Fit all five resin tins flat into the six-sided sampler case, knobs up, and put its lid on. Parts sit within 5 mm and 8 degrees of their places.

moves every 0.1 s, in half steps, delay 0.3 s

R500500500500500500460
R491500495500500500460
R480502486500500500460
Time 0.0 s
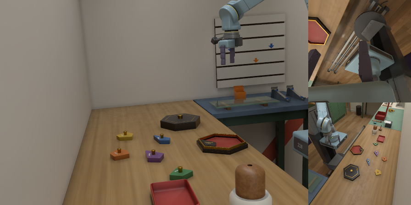C511 R582531597498600500562501579072e639454544

R458506468502498501461
R435510452504498505500
R419514441507496509500
R415518436509494512500
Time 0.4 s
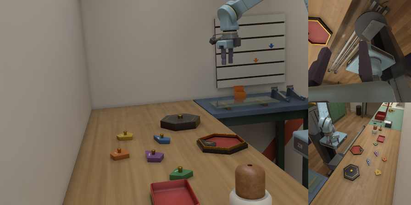C511 R578532595498600500562501579044e638454544

R426518445509494512500
R444514458506494510500
R455512466505496508500e478504482
R457512467505496508500e472506469
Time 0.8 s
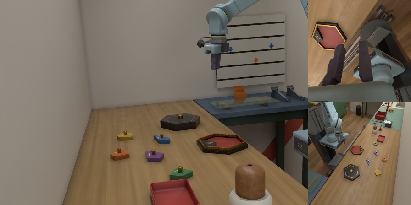C511 R561535582491599506559501581024e633455542

R452514463505496508500e466508459
R449516461507496509500e464512455
R444518458506496510500e458514452
R433522451507496511500e454520448
